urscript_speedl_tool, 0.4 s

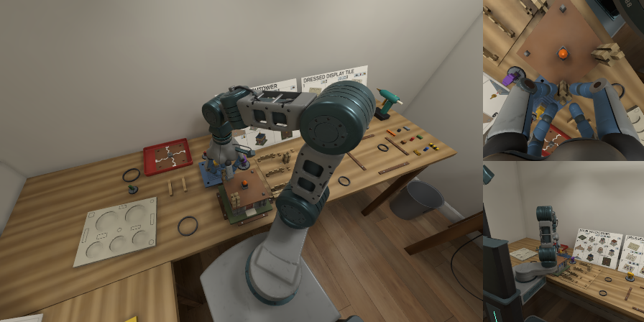R -59 551 421, -1 100 0, -94 -1 -35, 38, tips 0 -28 157, 28 0 157, 0 29 158, -28 0 157. Base. Camera 706, 0 76 65, 100 0 0

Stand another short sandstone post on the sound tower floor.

speedl(in_tool([-0.020, -0.098, -0.079, 0.00, 0.00, 0.00]), a=5)
rq_move(194)
set_thumb([0.000, 0.000, 0.000])
set_index([0.000, 0.000, 0.000])
set_middle([0.000, 0.000, 0.000])
set_ring([0.000, 0.000, 0.000])
set_base([0.000, 0.000, 0.000])
